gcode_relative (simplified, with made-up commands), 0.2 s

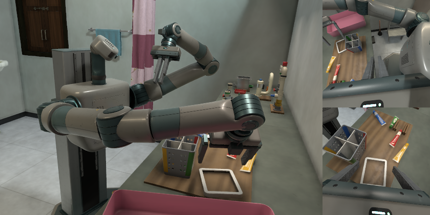R 697 -15 97, -37 45 -81, 78 62 0, 128. L 302 127 271, 19 -57 -80, -95 -32 0, 14. Base. Camera 980 -692 486, -59 75 -30, 77 63 4

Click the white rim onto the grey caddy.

T1 G91 G1 X-0.5 Y-0.4 Z-12.4 A0.3 B0.1 C0.0 S128.0
